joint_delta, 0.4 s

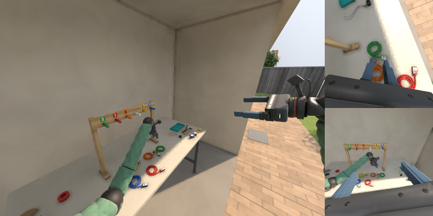R joints 39 39 9 137 -101 81 -5, 606 -273 1476, 68 70 -22, 73 -63 27, 110. L joints 44 7 -14 80 25 -93 -49, 1002 151 1042, 42 -24 -87, -85 -45 -29, 22. Torso joints 813. Camera 158 7 1615, 94 10 -33, 11 -99 0

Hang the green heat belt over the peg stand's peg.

R500500500501500500501500 L554451537306511574530500
